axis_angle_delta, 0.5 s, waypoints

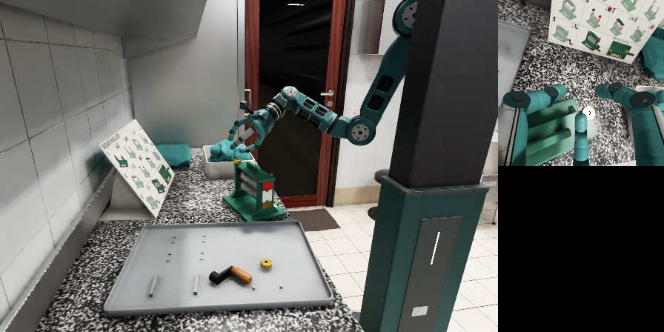R 239 485 1074, 21 70 -69, 93 -35 -7, 46, tips 0 -31 153, 27 16 152, -27 16 153. Base. Camera -788 594 1358, 93 -14 -33, -15 -99 1

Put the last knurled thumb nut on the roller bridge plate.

position: -0.7 -0.9 1.4; rotation: 0.91 -0.42 -0.06 7.3; gripper: 4.6; thumb: 0.0 0.0 0.0; index: 0.0 0.0 0.0; middle: 0.0 0.0 0.0
